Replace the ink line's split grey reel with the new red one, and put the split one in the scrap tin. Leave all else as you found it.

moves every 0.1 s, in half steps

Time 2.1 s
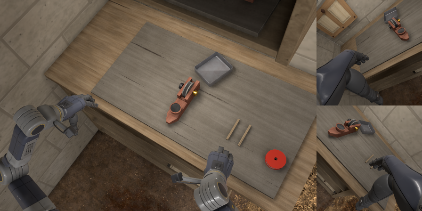C563 R513750308499600501530499595096t515488623i521606624m504606625r487607622l472604602e553738232 L408728351500600500452500413096t515512623i521394624m504394625r487393622l472396602e344733311

R501498497 L501498497
R501496497 L501496497
R499488498e500490500 L501486497e501488502
R499476498e500476500 L499474498e500476500
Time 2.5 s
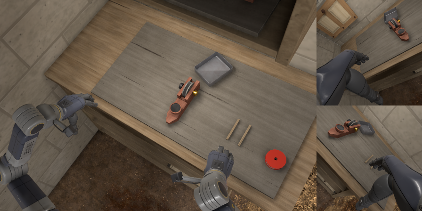C563 R513748308499600501530500595096t515488623i521606624m504606625r487607622l472604602e553737232 L408726352500600500452500413096t515512623i521394624m504394625r487393622l472396602e344732311

R501464497e500466500 L498464496e500466500
R501454497e499460503 L500456496e503460501
R499452498e497458504 L501450497e504456503
R501458497e499462503 L501456497e504460503
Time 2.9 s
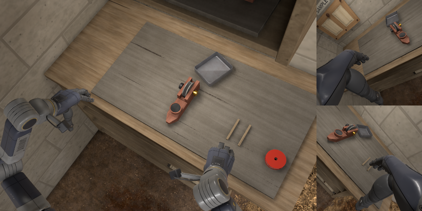C563 R513740308499600501530500596096t515488623i521606624m504606625r487607622l472604602e552728232 L408717351500600500452500413096t515512623i521394624m504394625r487393622l472396602e344723311

R501460497e500464500 L499462498e501462502
R501460497e500462500 L499462498e501462502
R498456496e500458500 L499456498e501458502
R498456496e500458500 L501454497e501456502
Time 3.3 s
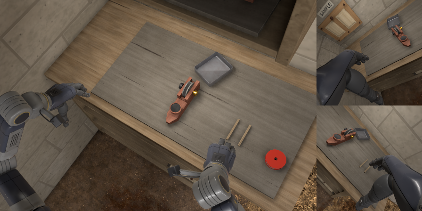C563 R513729308499600501530500595096t515488623i521606624m504606625r487607622l472604602e552719232 L407707352500600500452500412096t515512623i521394624m504394625r487393622l472396602e344714312

R501456497e500458500 L501456497e501456502
R501456497e500458500 L501454497e501456502
R501456497e500458500 L501456497e501458502
R501456497e500458500 L500456496e501458502
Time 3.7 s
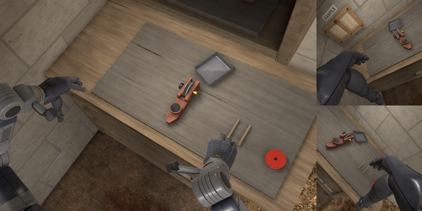C563 R513720308499600501530500595096t515488623i521606624m504606625r487607622l472604602e552709232 L408697352500600500452500413096t515512623i521394624m504394625r487393622l472396602e344704312

R501454497e500456500 L500454496e501456502
R499454498e500456500 L499452498e501454502
R499456498e500456500 L499454498e500456500
R501458497e500460500 L501458497e500460500
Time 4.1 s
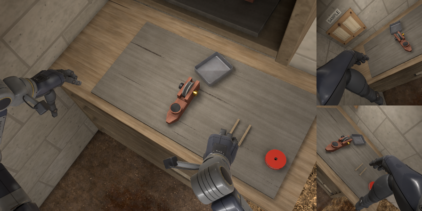C563 R513711308499600501530500596096t515488623i521606624m504606625r487607622l472604602e552699232 L408689352500600500452500413096t515512623i521394624m504394625r487393622l472396602e344694312

R501464497e500466500 L501466497e500466500
R500476496e502474499 L501476497e498474501
R500488496e502488499 L500488496
R499496498e500494500
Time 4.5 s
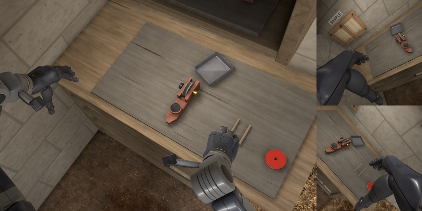C563 R513706308499600501530500595096t515488623i521606624m504606625r487607622l472604602e553694232 L408684351500600500452500412096t515512623i521394624m504394625r487393622l472396602e344688311

L499498498
hold
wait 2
Lm500503500
Li498500500m500520498r500513502l500503502
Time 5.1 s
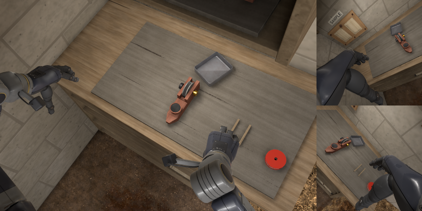C563 R513706308499600501530500595096t515488623i521606624m504606625r487607622l472604602e553693232 L408683352500600500452500412096t515512623i521394624m504394625r487393622l472396602e344688311

Li496500500m500547483r500546492l502524507
Li495500500m502555459r502561468l506556494
Lm502539454r503549450l507560465
Li498500500m502515468r502520455l504537454
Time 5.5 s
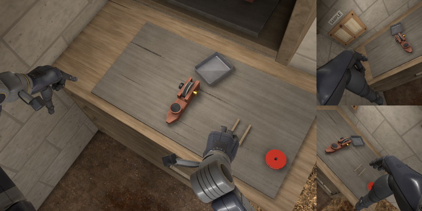C563 R513706308499600501530500595096t515488623i521606624m504606625r487607622l472604602e553693232 L408683352500600500452500412072t515512623i516395624m506454588r489456591l477452596e344688311

Lr501504476l501509465
Lm500500496
Lr500500498l501499496
Rm500497500 Lr500500498l501500498
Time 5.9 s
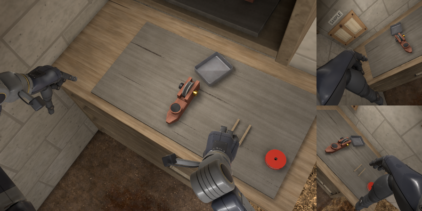C563 R513706308499600501530500595096t515488623i521606624m504606625r487607622l472604602e553693232 L408683352500600500452500412072t515512623i515395624m506456574r490460567l478461561e344688311

Ri498500500m500480498r500487501l500497502
Ri496500500m501453483r500460494l502476507
Ri495500500m502445459r502439468l506444494
Rm502461454r503450451l507440465
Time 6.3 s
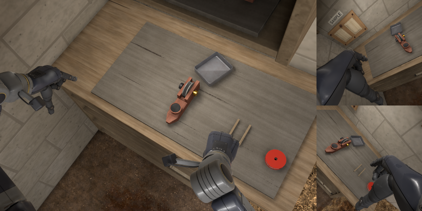C563 R513706308499600501530500595075t515488623i517605624m505551596r488552603l476560605e553693232 L408683352500600500452500412072t515512623i515394624m506456574r490460566l479461560e344688311

Ri498500500m501485468r502476457l504463454
Rr501495479l501491465
Rm500500496
Rr500500495l501501495
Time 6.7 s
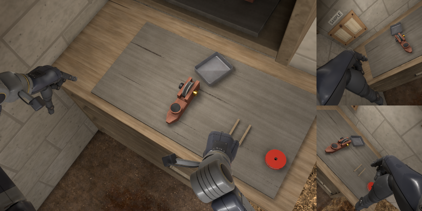C563 R513706308499600501530500595072t515488623i515605624m506544575r490539571l478539561e553693232 L408683352500600500452500412072t515512623i515394624m506456574r490460566l479461560e344688311

Rr500501495 B503502499
Rr500500498 B512508497
Rr500500498 B522515494
Rr500500499 B532521491
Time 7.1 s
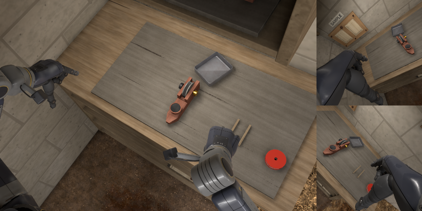C563 R514705311499600501531499595072t515488623i515605624m506544574r490540567l479539560e552693237 L409682356500600500451500413072t515512623i515394624m506456574r490460566l479461560e344688318

B540525489
B546529487
R500500500 B550532486
B551532486
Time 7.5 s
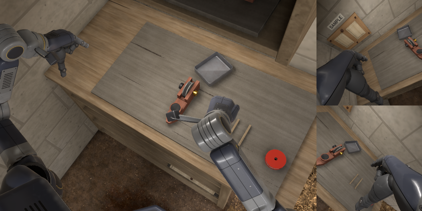C563 R517706333499600501534500594072t515488623i515605624m506544574r490540566l479539560e552693255 L413683382500600500447500415072t515512623i515394624m506456574r490460566l479461560e347688345

B549531486
B546529487
B541526489
B534522491
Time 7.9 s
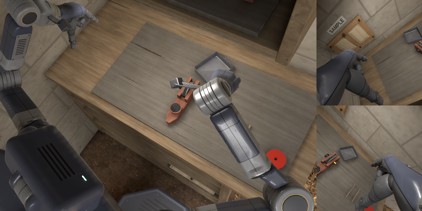C563 R520706356499600501538500592072t515488623i515606624m506544574r490540566l479539560e552693274 L419684409500600499444499417072t515512623i515394624m506456574r490460566l479461560e351688372

B524516493
B514509496
hold
hold
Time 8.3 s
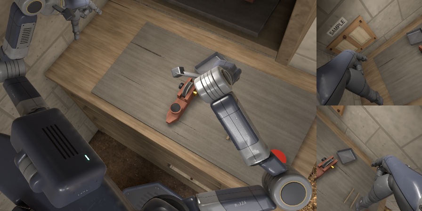C563 R521706361499600501539500592072t515488623i515606624m506544574r490540566l479539560e553693281 L420684416500600499443499418072t515512623i515394624m506456574r490460566l479461560e353688381

hold
hold
hold
hold
